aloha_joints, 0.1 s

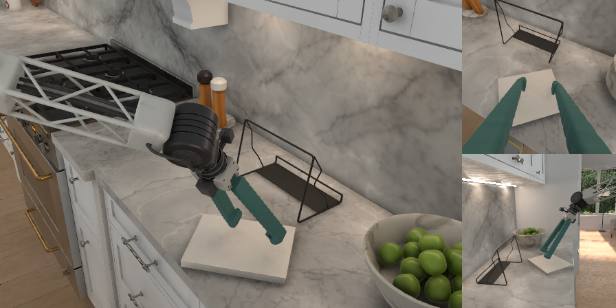R joints 31 -4 113 34 53 111, 704 -169 80, 53 20 -82, 36 -93 1, 97. Torso joints 152. Camera 100 -921 797, 51 72 -48, 82 -57 1
[0.534, -0.074, 1.980, 0.593, 0.919, 1.941, 0.51, 0.152]

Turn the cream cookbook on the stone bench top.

[0.507, -0.064, 2.007, 0.556, 0.884, 1.988, 0.66, 0.152]
